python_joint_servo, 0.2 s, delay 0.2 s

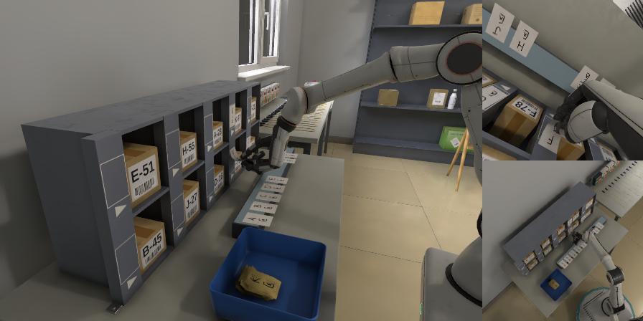R joints 13 20 95 7 47 133, 775 -101 112, 90 17 -40, -40 -4 -92, 0, tips 21 55 177, 34 74 178, 9 76 178, -14 57 91, -30 56 83. Torso joints 328. Base. Camera 286 750 485, 48 -80 -36, -85 -52 1
arm.servo_j([0.220, 0.346, 1.652, 0.126, 0.818, 2.329])
arm.gripper.move(0.000)
arm.move_thumb(0.021, 0.055, 0.177)
arm.move_index(0.034, 0.074, 0.178)
arm.move_middle(0.009, 0.076, 0.178)
arm.move_ring(-0.014, 0.057, 0.091)
arm.move_little(-0.030, 0.056, 0.083)
torso.move(0.328)
base.move(0.000, 0.000, 0.000)

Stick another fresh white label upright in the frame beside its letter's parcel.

arm.servo_j([0.201, 0.408, 1.541, -0.027, 0.974, 2.384])
arm.move_thumb(0.022, 0.055, 0.176)
arm.move_middle(0.009, 0.075, 0.178)
